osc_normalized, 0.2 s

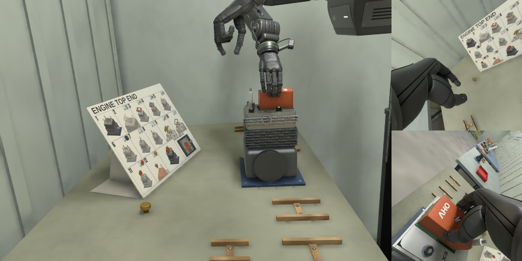R 325 70 994, 0 1 -100, -3 100 1, 43, tips 13 11 105, 17 66 105, 3 67 105, -10 67 102, -24 64 91. L 453 271 1136, 0 0 -100, -100 0 0, 9, tips 13 -24 104, 13 -55 105, 5 -37 62, -8 -34 56, -18 -33 50. Base. Camera 451 1102 1184, 11 -96 -27, -99 -9 -8

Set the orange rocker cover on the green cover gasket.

[0.000, 0.000, 0.000, 0.000, 0.000, 0.000, -0.10, -0.004, -0.118, 0.016, 0.000, 0.069, 0.005, -0.001, 0.048, 0.004, -0.001, 0.034, 0.002, -0.001, 0.037, 0.000, 0.000, 0.000, 0.000, 0.000, 0.000, 0.000, 0.77, 0.000, 0.000, 0.000, 0.000, 0.000, 0.000, 0.000, 0.000, 0.000, 0.000, 0.000, 0.000, 0.000, 0.000, 0.000, 0.000, 0.000, 0.000]
